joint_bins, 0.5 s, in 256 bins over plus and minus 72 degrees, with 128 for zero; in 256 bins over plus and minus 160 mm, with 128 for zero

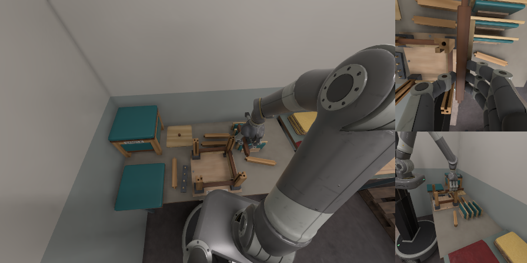R joints 2 18 10 125 -17 43 68, 485 49 280, 1 -1 -100, 39 -92 1, 16, tips 0 -21 176, 30 18 178, 0 18 177, -30 18 178. Torso joints 864. Base. Head 19 55. Camera 9 180 962, 55 18 -82, 32 -95 0

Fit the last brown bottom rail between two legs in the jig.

109 107 138 140 130 139 150 2 128 128 128 128 128 128 128 128 128 128 128 128 128 128 128 128 128 128
